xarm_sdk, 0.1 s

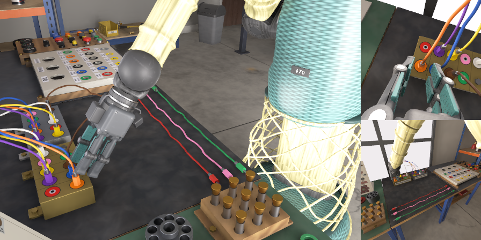R 900 -163 101, 57 -18 -80, -34 -94 -2, 35. Base. Camera 1173 352 531, -64 -57 -51, -67 75 0
arm.set_servo_cartesian([900.1, -163.1, 100.8, -178.3, -36.6, -20.8])
arm.set_gripper_position(267)
base.move(0.0, 0.0, 0.0)

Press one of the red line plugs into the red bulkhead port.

arm.set_servo_cartesian([889.1, -159.8, 141.5, -178.3, -36.6, -20.3])
base.move(-0.1, 0.0, 0.0)
